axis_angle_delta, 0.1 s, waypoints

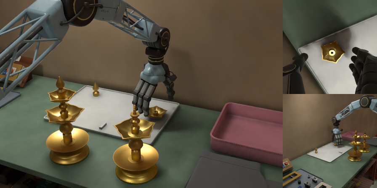R 898 225 66, 0 0 -100, -100 -2 0, 140, tips 0 -83 176, 30 78 178, 0 80 179, -30 79 179. Base. Camera 47 -746 780, 55 69 -46, 78 -63 -2

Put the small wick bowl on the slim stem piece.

position: -0.7 -0.3 -0.9; rotation: -0.13 0.08 0.99 1.5; gripper: 13.2; thumb: 0.0 0.4 0.0; index: 0.0 -0.5 0.0; middle: 0.0 -0.4 0.0; ring: 0.0 -0.5 0.0
base: 0.0 0.0 0.0
